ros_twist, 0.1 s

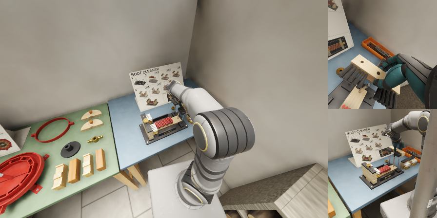R 461 -94 174, 20 5 -98, 17 -99 -2, 24, tips 12 20 104, 20 56 105, 5 57 105. Base. Camera 17 140 658, 66 -16 -74, -23 -97 0

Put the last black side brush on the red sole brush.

twist: {linear: {x: -0.006, y: 0.016, z: -0.021}, angular: {x: 0.00, y: 0.00, z: 0.00}}
gripper: {position: 0.009}
thumb: {thumb_x: 0.000, thumb_y: 0.000, thumb_z: 0.000}
index: {index_x: 0.000, index_y: 0.000, index_z: 0.000}
middle: {middle_x: 0.000, middle_y: 0.000, middle_z: 0.000}
cmd_vel: {linear: {x: 0.000, y: 0.000}, angular: {z: 0.00}}
